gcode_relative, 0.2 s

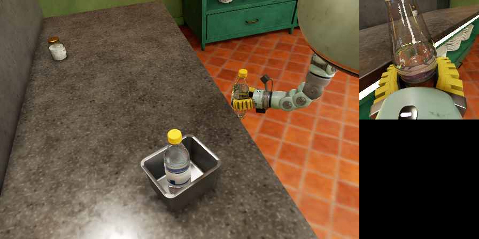R 394 78 755, 63 75 -18, 76 -65 0, 57. Camera -350 483 1420, 71 -16 -68, -27 -96 -5

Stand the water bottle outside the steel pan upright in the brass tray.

G91 G1 X0.4 Y0.6 Z-20.1 A0.0 B0.0 C0.0 S47.7
